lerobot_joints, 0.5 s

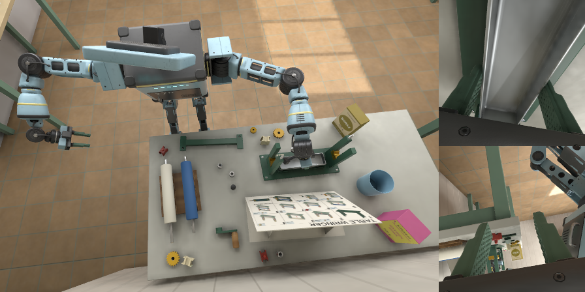R joints 62 107 -67 99 -29 79 -121, 279 -485 936, -5 77 -64, -100 -7 0, 49. L joints 122 68 -106 76 -106 84 -80, 518 615 926, 0 37 -93, -100 0 0, 61. Torso joints 420. Base. Camera 808 174 1962, -37 2 -93, 11 99 -2
{"right_j1.pos": 61.7, "right_j2.pos": 107.0, "right_j3.pos": -66.6, "right_j4.pos": 98.8, "right_j5.pos": -29.4, "right_j6.pos": 79.2, "right_j7.pos": -120.6, "right_grip.pos": 44, "left_j1.pos": 122.4, "left_j2.pos": 67.7, "left_j3.pos": -106.4, "left_j4.pos": 76.1, "left_j5.pos": -106.3, "left_j6.pos": 84.5, "left_j7.pos": -79.8, "left_grip.pos": 56, "t1.pos": 420.2, "forward.pos": 0.0, "left.pos": 0.0, "turn_left.pos": 0.0}

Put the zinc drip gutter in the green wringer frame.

{"right_j1.pos": 61.7, "right_j2.pos": 107.0, "right_j3.pos": -66.6, "right_j4.pos": 98.8, "right_j5.pos": -29.4, "right_j6.pos": 79.2, "right_j7.pos": -120.6, "right_grip.pos": 44, "left_j1.pos": 121.1, "left_j2.pos": 67.9, "left_j3.pos": -106.1, "left_j4.pos": 75.5, "left_j5.pos": -105.3, "left_j6.pos": 82.9, "left_j7.pos": -79.7, "left_grip.pos": 50, "t1.pos": 420.2, "forward.pos": 0.0, "left.pos": 0.0, "turn_left.pos": 0.0}
